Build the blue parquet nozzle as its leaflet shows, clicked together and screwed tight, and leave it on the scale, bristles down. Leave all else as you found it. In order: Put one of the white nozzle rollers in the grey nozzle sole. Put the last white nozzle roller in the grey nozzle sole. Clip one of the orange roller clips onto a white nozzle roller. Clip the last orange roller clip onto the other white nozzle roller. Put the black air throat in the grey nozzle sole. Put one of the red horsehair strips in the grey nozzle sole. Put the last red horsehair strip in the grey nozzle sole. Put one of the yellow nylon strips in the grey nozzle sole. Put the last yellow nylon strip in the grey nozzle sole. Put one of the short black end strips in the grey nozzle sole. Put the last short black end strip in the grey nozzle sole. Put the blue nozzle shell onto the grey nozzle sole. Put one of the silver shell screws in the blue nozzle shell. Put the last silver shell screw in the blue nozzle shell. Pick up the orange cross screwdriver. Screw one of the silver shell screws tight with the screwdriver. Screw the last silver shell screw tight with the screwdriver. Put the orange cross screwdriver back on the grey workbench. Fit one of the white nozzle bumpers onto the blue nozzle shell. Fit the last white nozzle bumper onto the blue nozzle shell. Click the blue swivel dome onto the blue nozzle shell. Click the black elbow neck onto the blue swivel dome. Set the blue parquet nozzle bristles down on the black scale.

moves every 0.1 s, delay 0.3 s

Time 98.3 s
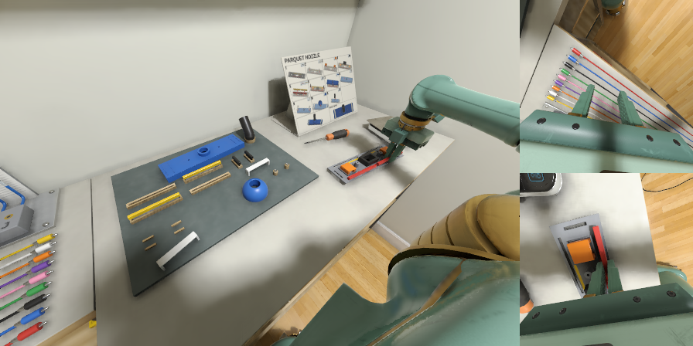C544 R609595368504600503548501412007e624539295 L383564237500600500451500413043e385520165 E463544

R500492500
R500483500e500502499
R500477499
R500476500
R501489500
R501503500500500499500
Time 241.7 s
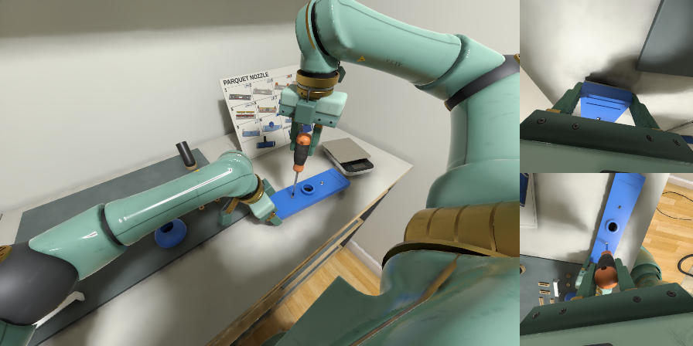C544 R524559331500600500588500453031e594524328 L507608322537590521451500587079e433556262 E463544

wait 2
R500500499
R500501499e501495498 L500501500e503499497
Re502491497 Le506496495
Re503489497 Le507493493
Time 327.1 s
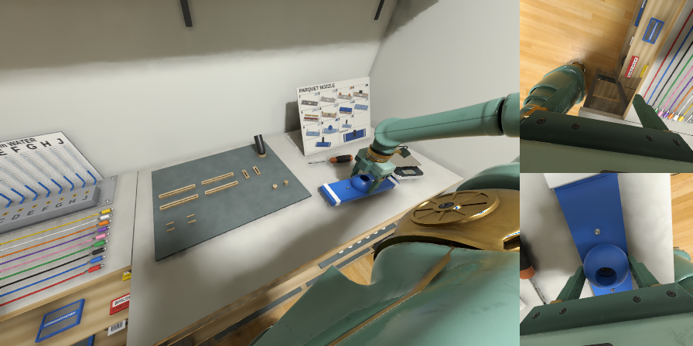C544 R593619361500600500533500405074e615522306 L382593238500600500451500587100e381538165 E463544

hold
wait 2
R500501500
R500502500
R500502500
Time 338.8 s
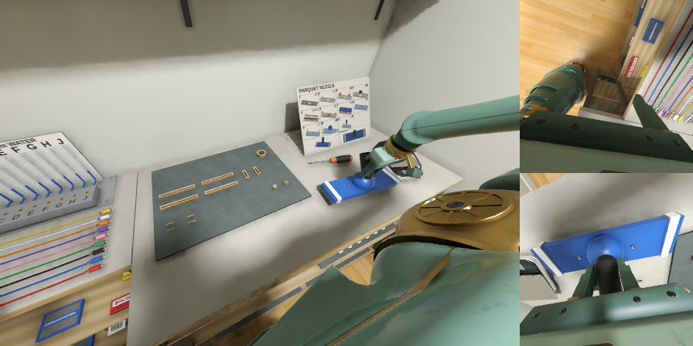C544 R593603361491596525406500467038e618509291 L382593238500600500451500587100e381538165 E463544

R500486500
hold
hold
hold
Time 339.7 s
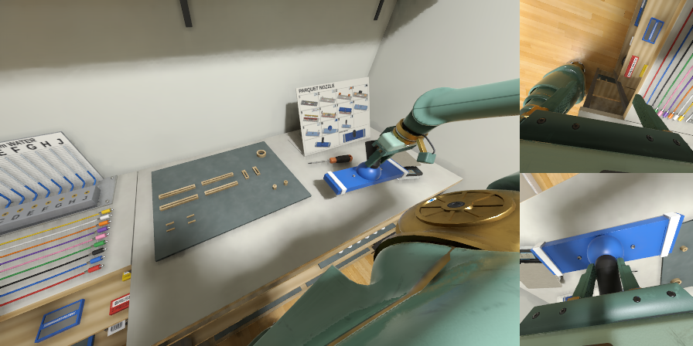C544 R593593362491596526406500467038e620506288 L382593238500600500451500587100e383538168 E463544

B502449466
B502448465
B502451467
B502456471
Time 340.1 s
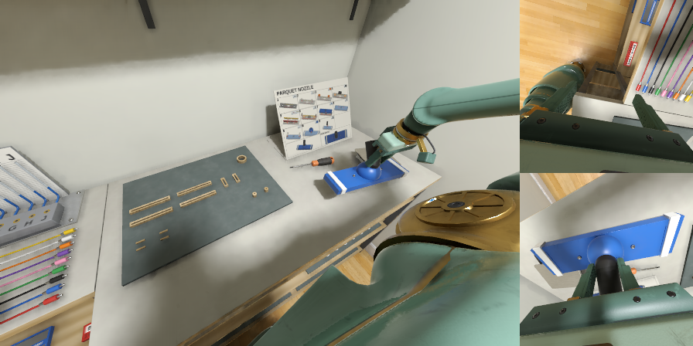C544 R593593361491596525406500467038e621505287 L382593238500600500451500587100e383538169 E463544

B502465477
B501476484
B500488492
hold
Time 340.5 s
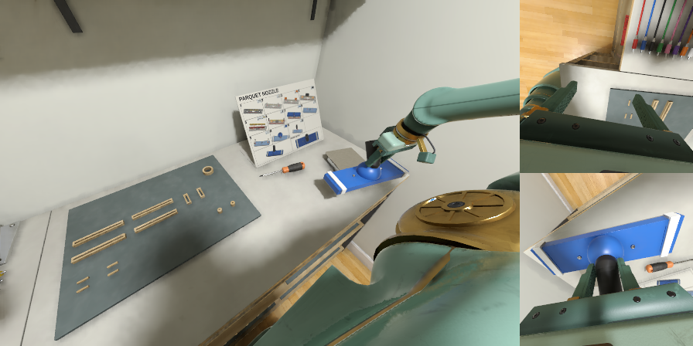C544 R593594361491596525406500466038e619505287 L382593238500600500451500587100e381538167 E463544

hold
hold
hold
hold
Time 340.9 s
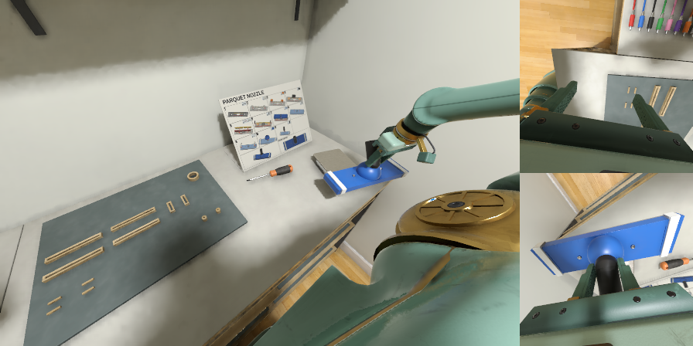C544 R593593361491596525406500466038e618506287 L382593238500600500451500587100e381538166 E463544

hold
hold
hold
hold
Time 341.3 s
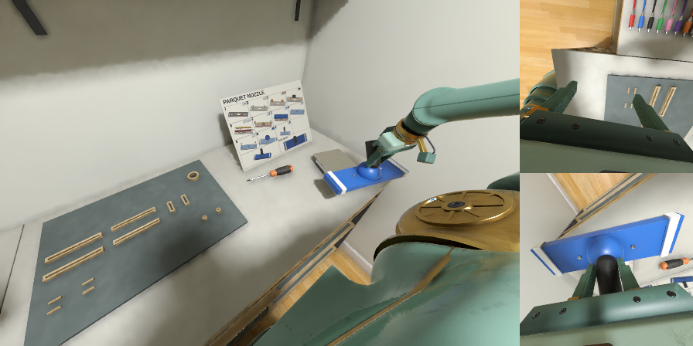C544 R593593361491596525406500467038e618505287 L382593238500600500451500587100e381538165 E463544

R499493501
R498487505
R493489517
R487494530500501500500
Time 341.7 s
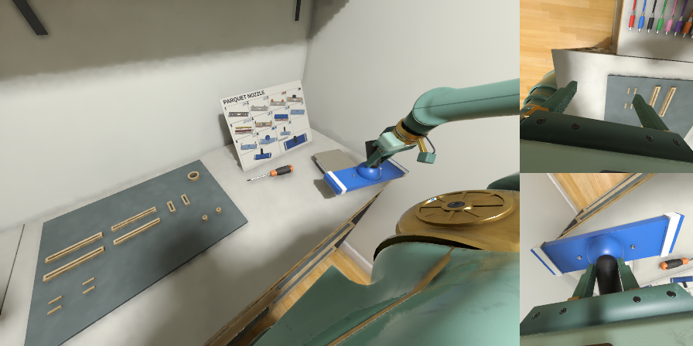C544 R593593362491596525406500467038e618505287 L382593238500600500451500587100e381538165 E463544

R484499539
R482500542
R481500542501501499500
R482501541
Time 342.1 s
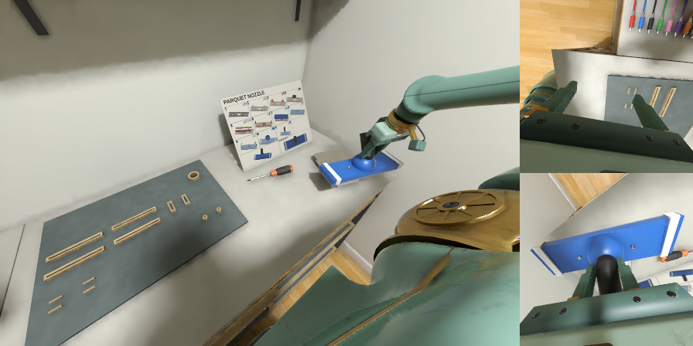C544 R588590373491597524405500467038e616509296 L382593238500600500451500587100e381538165 E463544

R485505535501501500500
R489508527
R494508515
R497506505
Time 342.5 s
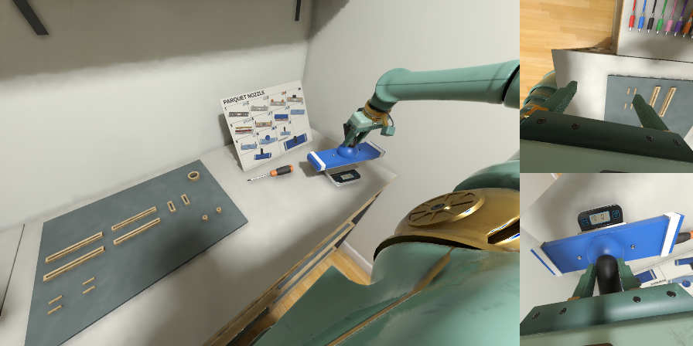C544 R581591389492597524405500469038e612521310 L382593238500600500451500587100e381538165 E463544

R499503500
hold
hold
hold
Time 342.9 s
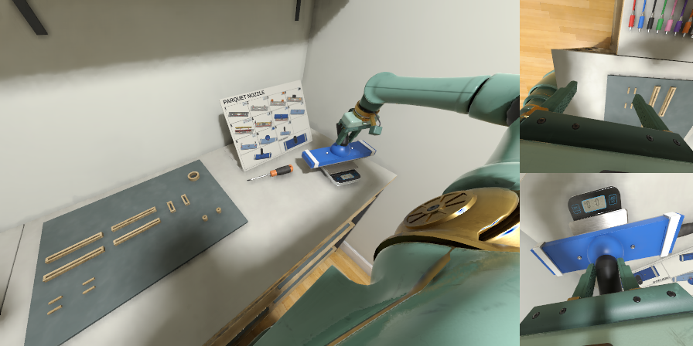C544 R579595393492596525405500469038e611527314 L382593238500600500451500587100e381538165 E463544

hold
hold
hold
R501498500
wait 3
R501501503
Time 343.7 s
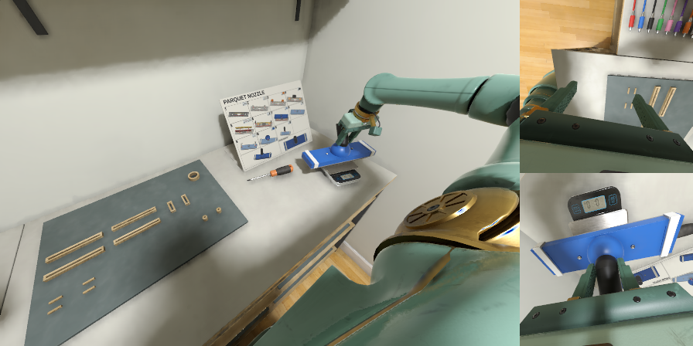C544 R579595393492596525405500469038e611527314 L382593238500600500451500587100e381538165 E463544

R502504505
R501508504500499499500
R501509502
R500508500500500500500
R500506500
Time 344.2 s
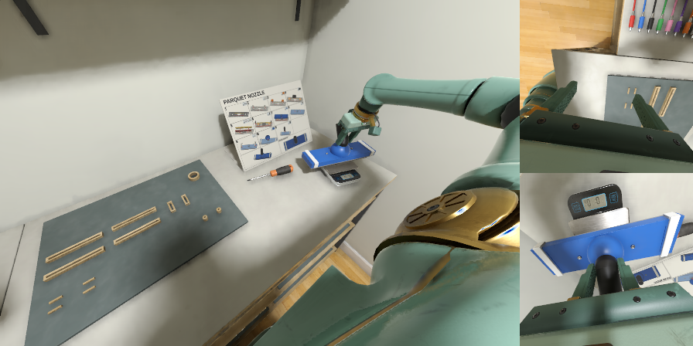C544 R579596395492597525405500469038e610530315 L382593238500600500451500587100e381538165 E463544

R500503499
hold
hold
R500503500499500499521
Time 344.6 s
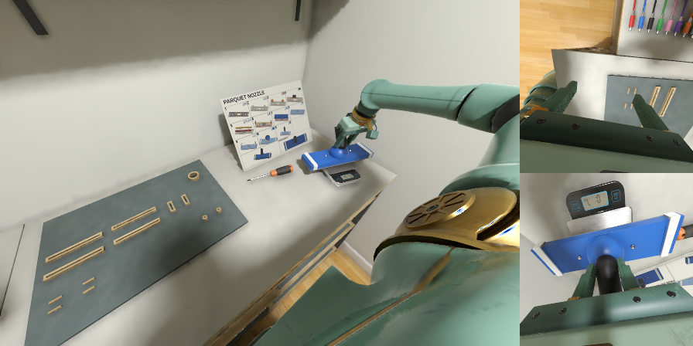C544 R579599395492596525405500468038e610531316 L382593238500600500451500587100e381538166 E463544

hold
hold
hold
hold
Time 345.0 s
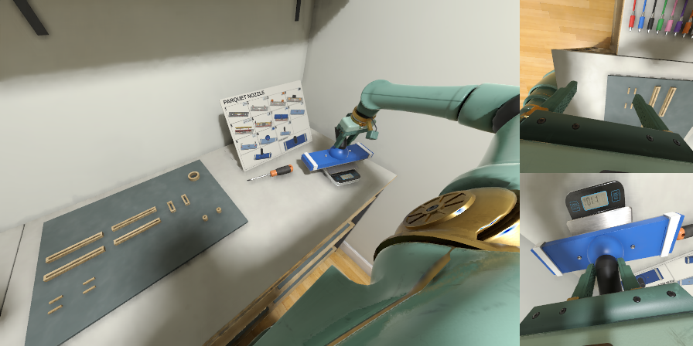C544 R579600395492597525405500468059e610532316 L382593238500600500451500587100e381538166 E463544

R500500499
hold
hold
hold
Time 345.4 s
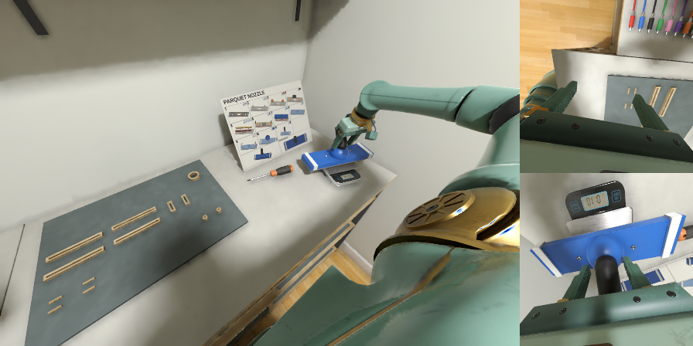C544 R579600395492597525405501468059e610532316 L382593238500600500451500587100e381538166 E463544

R500491500
R500481500
R500468500
R501458499
